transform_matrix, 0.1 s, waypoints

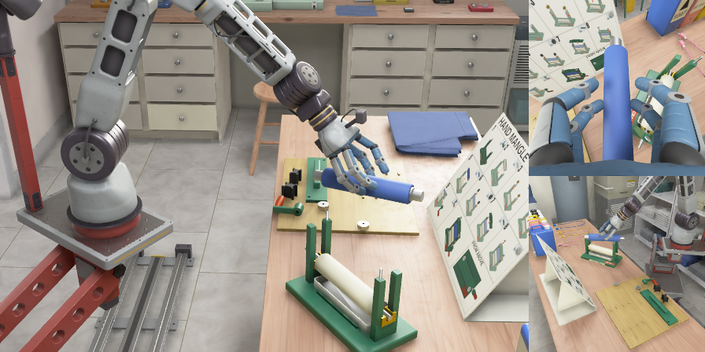R 563 -551 260, 15 -67 -73, -98 -16 -5, 50, tips 19 -33 146, 18 34 147, -18 27 147, -18 -28 147. Base. Camera -551 -1165 947, 68 55 -47, 63 -78 -1
matrix: 0.083 -0.985 0.152 0.563 -0.725 -0.164 -0.669 -0.551 0.684 -0.055 -0.727 0.260; gripper: 0.050; thumb: 0.019 -0.033 0.146; index: 0.018 0.034 0.147; middle: -0.018 0.027 0.147; ring: -0.018 -0.028 0.147
base: 0.000 0.000 0.000

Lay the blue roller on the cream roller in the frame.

matrix: -0.127 -0.990 -0.059 0.488 -0.727 0.133 -0.674 -0.585 0.675 -0.042 -0.737 0.250; gripper: 0.051; middle: -0.018 0.009 0.141; ring: -0.018 -0.010 0.141
